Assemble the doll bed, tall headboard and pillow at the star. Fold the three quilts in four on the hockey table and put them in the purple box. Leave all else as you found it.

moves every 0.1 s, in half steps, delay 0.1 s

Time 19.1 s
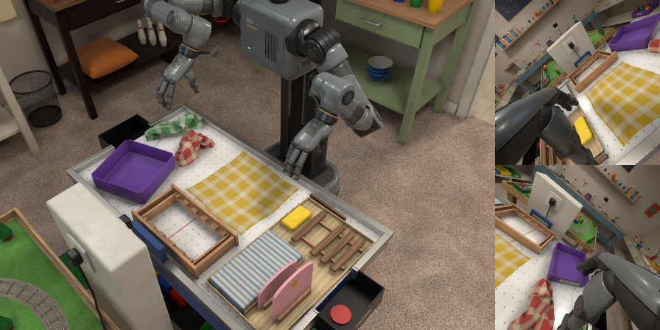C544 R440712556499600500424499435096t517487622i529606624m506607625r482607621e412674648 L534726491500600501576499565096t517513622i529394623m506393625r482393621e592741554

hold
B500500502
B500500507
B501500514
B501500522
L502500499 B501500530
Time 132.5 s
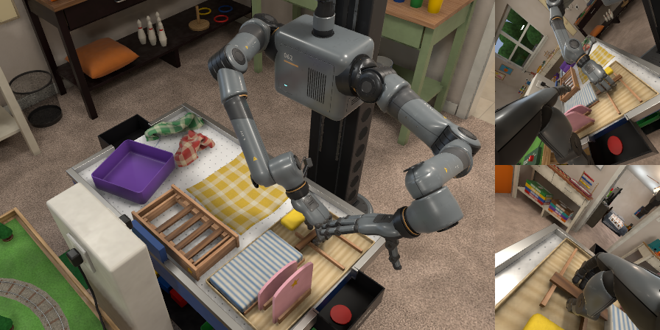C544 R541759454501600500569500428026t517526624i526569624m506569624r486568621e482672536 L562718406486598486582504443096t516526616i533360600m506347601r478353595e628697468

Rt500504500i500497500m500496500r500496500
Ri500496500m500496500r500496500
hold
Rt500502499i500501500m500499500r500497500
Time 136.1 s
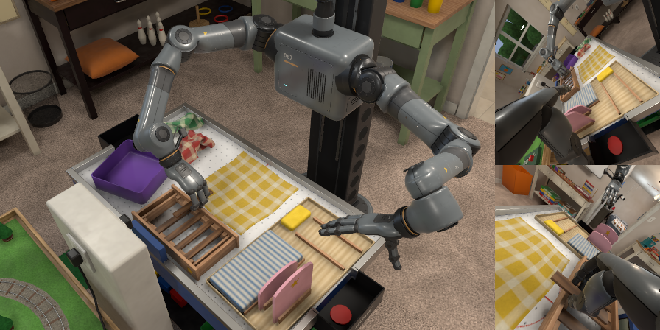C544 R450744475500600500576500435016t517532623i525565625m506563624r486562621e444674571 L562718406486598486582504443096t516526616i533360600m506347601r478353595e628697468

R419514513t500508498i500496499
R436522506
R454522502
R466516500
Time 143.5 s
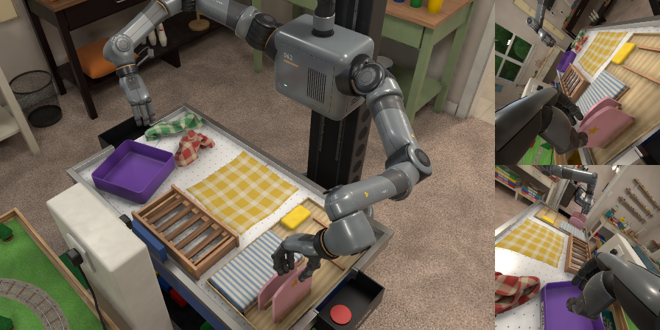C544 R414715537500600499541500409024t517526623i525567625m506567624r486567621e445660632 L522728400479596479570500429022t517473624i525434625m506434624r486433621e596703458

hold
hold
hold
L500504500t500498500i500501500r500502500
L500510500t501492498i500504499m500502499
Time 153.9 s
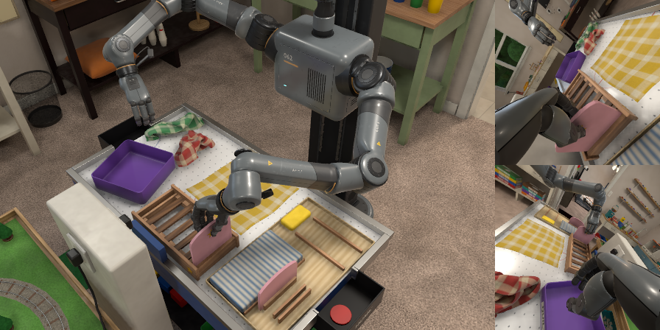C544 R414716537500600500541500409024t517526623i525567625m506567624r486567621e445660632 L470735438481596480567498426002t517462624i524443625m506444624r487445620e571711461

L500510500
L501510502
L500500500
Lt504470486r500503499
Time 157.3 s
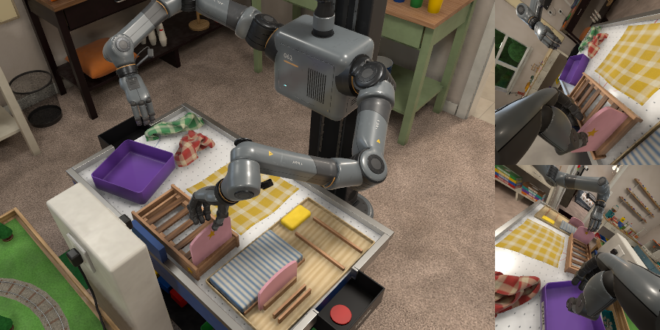C544 R414716537500600500541500409024t517526623i525567625m506567624r486567621e445660632 L470727438481596480567498426022t517473623i525434625m506434624r486434621e570707460

L500490500
L502478499
L505466497
L511460492
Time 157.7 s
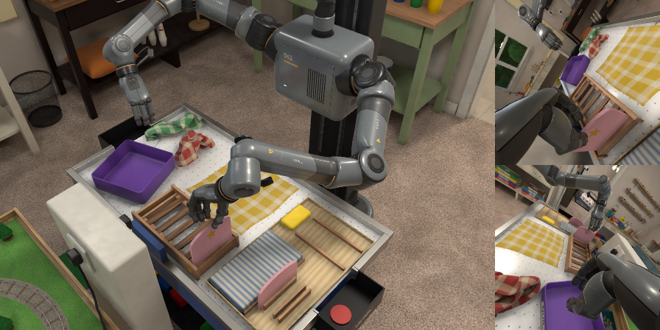C544 R414716537500600500541500409024t517526623i525567625m506567624r486567621e445660632 L470724438481596480567498426022t517473623i525434625m506434624r486434621e569706460

L529470478
L550488465
L560502460501498502500
L562506459
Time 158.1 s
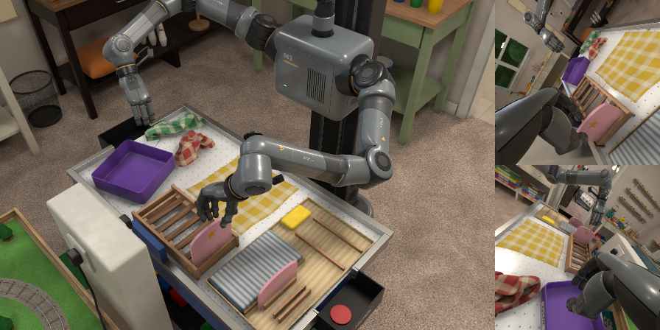C544 R414716537500600500541500409024t517526623i525567625m506567624r486567621e445660632 L477719433481596480567498426022t517473623i525434625m506434624r486434621e573704459

L562506459500498500500
L560506460500498500500
L560506460
L562508459500498500500
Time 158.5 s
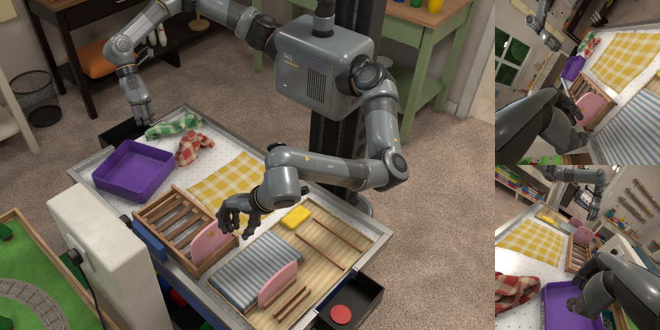C544 R414716537500600500541500409024t517526623i525567625m506567624r486567621e445660632 L492721423480596479568499427022t517473623i525434625m506434624r486434621e585705458

L561508457500498500500
L559506458e538492500
L559508458500498500500
L558514461
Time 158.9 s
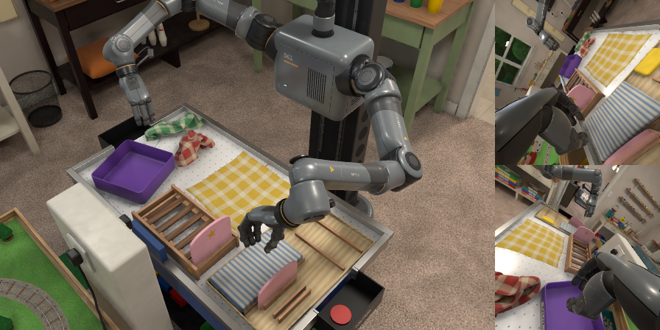C544 R414715537500600500541500409024t517526623i525567625m506567624r486567621e445660632 L504722415479596479569499428022t517473623i525434625m506434624r486434621e591705458

L547534469500498500500
L534550478
L515556490
L503550496
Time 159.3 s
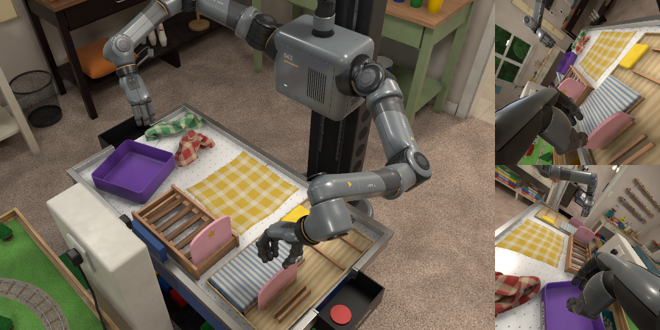C544 R414716537500600500541500409024t517526623i525567625m506567624r486567621e445660632 L513730409480596479570499429022t517473623i525434625m506434624r486434621e597706459

L500540500500500500500
L500528500
L500514500
hold
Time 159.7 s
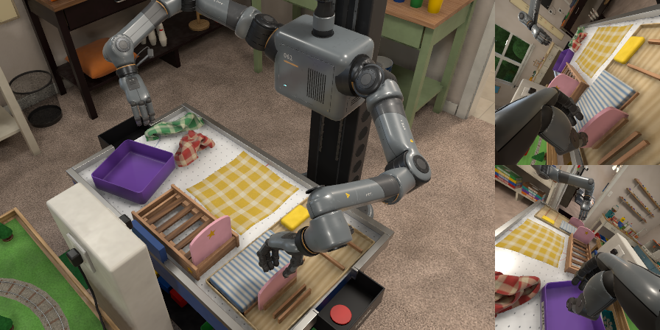C544 R414716537500600500541500409024t517526623i525567625m506567624r486567621e445660632 L513738409479596479570500429022t517473623i525434625m506434624r486434621e598710460

hold
L501504502t500498500i500502500m500502500r500502500
L501510502t500496499i500503499m500501500
L501516502t500498500i500502500m500501500r500501500
L500520500t500496499i500503499
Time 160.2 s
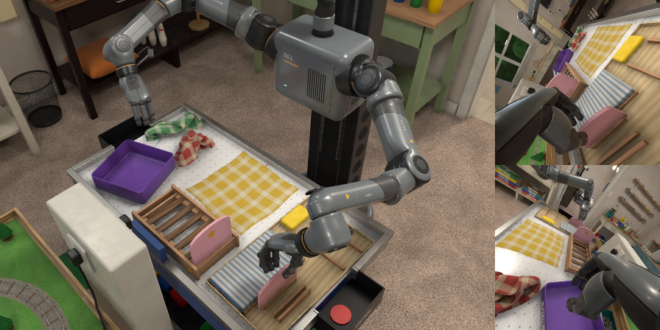C544 R414716537500600500541500409024t517526623i525567625m506567624r486567621e445660632 L513739409479596479570499429019t517471623i525435625m506435624r486435621e598711460

L500522500t501491498i500505499m500502499
L501524502t500500501i500501500m500500501
L501524502t500497500i500502500m500502500
L500520500t499505502i500497501m500500501
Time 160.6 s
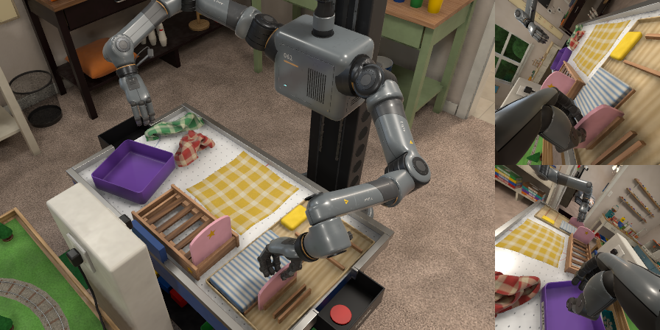C544 R414716537500600500541500409024t517526623i525567625m506567624r486567621e445660632 L513744409479596479570500429011t517465622i525439624m506436624r486436621e598712461

L500516500
L500512500m500499500
L501508502t500502500
hold
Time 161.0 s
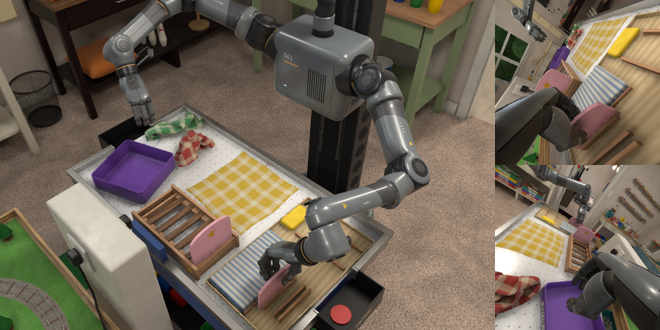C544 R414716537500600500541500409024t517526623i525567625m506567624r486567621e445660632 L513747409479596479570499429016t516469624i525437625m506436625r486436621e598714461

L500498500
hold
hold
L500500500
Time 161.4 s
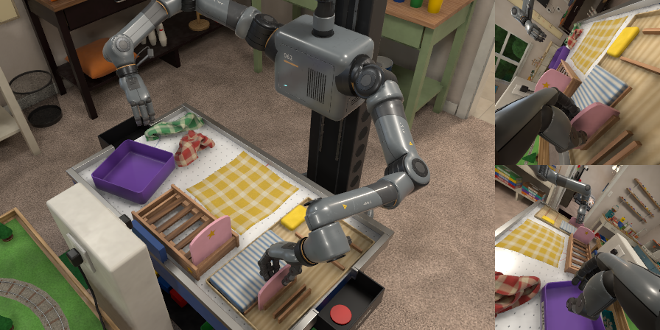C544 R414716537500600500541500409024t517526623i525567625m506567624r486567621e445660632 L513748409479596479570499429018t516470624i525436625m506436625r486436621e598714461

Lt500494500i500505500m500505500r500504500
hold
Li499505500m500505500r500504500
Lt500499500i500501500m500501500r500505500
Lt501493498i500504499m500502499
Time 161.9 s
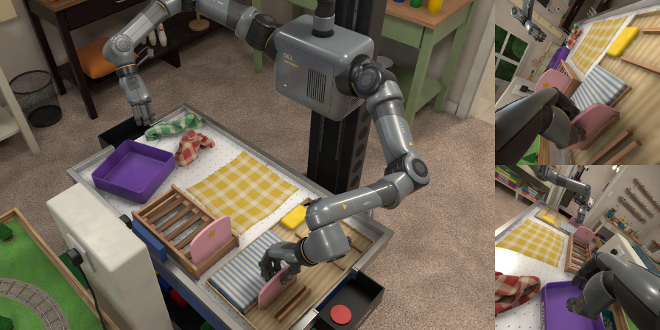C544 R414716537500600500541500409024t517526623i525567625m506567624r486567621e445660632 L513748409479596479570499429007t517465624i525441625m506441625r486440621e598714461

Lt502485495i499508497m500504498
Lt502482493i499511496m500505498r500505500
Lt502484494r500503499
Lr500504499
Lt502485495i499509497r500504498
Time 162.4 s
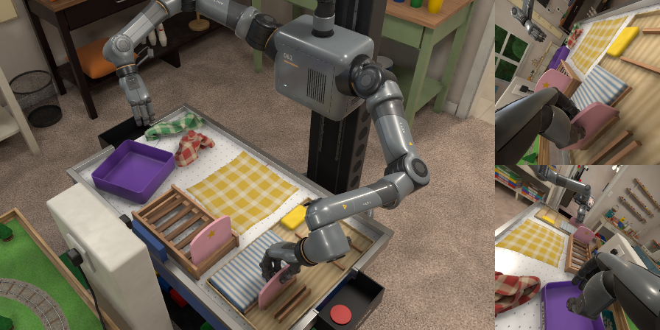C544 R414716537500600500541500409024t517526623i525567625m506567624r486567621e445660632 L513748409479596479570499429003t517462623i524443624m506442624r487443621e598714461

Lt502486495r500503499
Li499508497
Lt502487495m500503499
L500492500t501488496i499507497
L500480500t501489496
L500464500m500502499
L501450502
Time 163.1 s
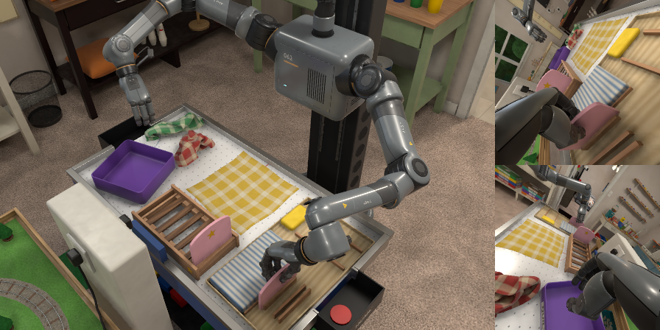C544 R414716537500600500541500409024t517526623i525567625m506567624r486567621e445660632 L513745409479596479570500429003t517463623i524443624m506442624r487443621e598713461

L498434505
L489420510t502487496m500503499
L482414518e490468489
L476414524e486468490
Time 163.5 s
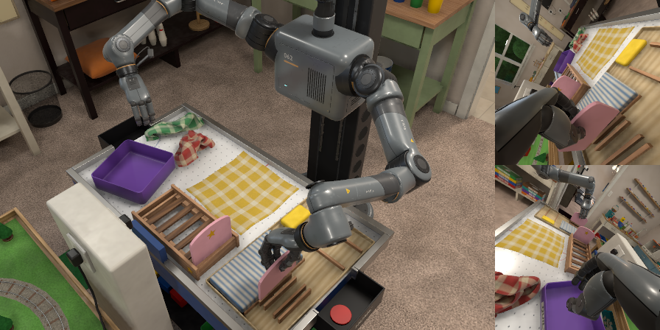C544 R414715537500600500541500409024t517526623i525567625m506567624r486567621e445660632 L512733410479596479570499429003t517463623i524443624m506442624r487444621e597709459

L473418530e482472491
L467420533e477470491
L462428536t501489496
L452436543
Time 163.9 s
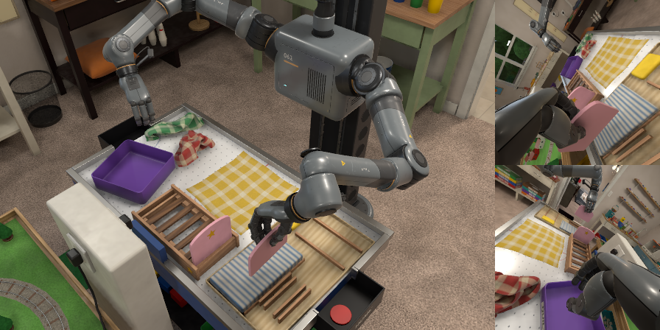C544 R414715537500600500541500409024t517526623i525567625m506567624r486567621e445660632 L506713417480596479570499429003t517462623i524442624m506442624r487444621e592701457

L444454552
L437472556
L433488557500502500500
L430496557
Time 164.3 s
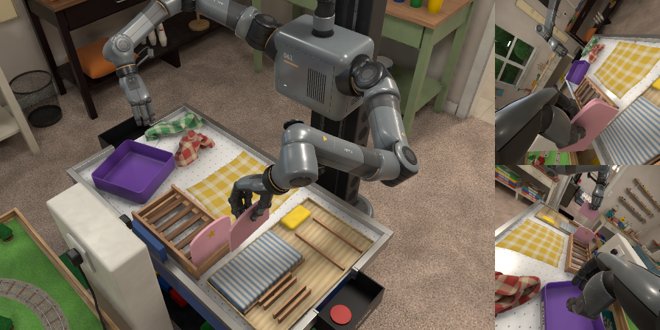C544 R414716537500600500541500409024t517526623i525567625m506567624r486567621e445660632 L495704426480596479570499429003t517462623i524442624m506443624r487444621e586699456

L429500559500502500500
L431500558
L431500558500502500500
L431498558
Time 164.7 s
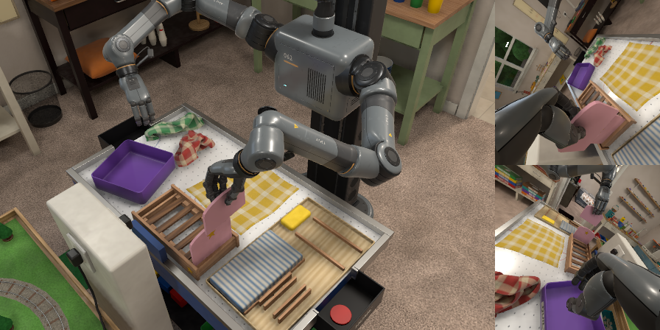C544 R414716537500600500541500409024t517526623i525567625m506567624r486567621e445660632 L477704440480596479569498428003t517462623i524442624m506443624r487444621e572699458

L431500558501502502500
L431502558
L430506557500502500500
L430512557
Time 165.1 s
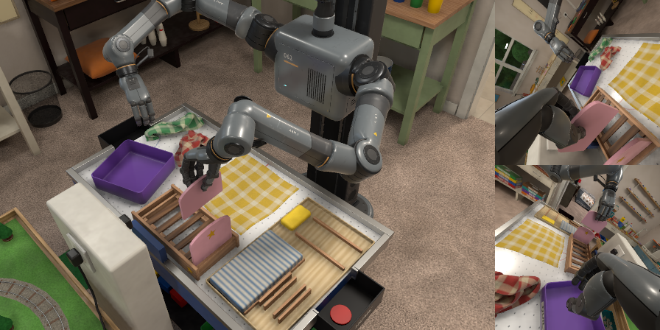C544 R414716537500600500541500409024t517526623i525567625m506567624r486567621e445660632 L464704451480596480568499427003t517462623i524442624m506443624r487444621e563698460

L430520557e452494520
L434528555t500490497m500502499r500503499
L437532553
L437536553
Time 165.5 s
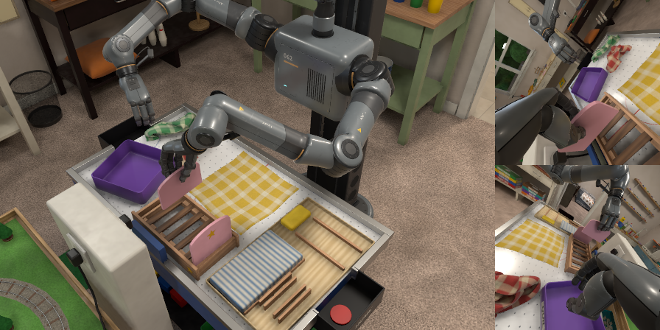C544 R414716537500600500541500409024t517526623i525567625m506567624r486567621e445660632 L447710464481596480568498426003t517463623i524442624m506443624r487444621e550697466

L436538551
L436540551
L438540550
L440544549i500507498
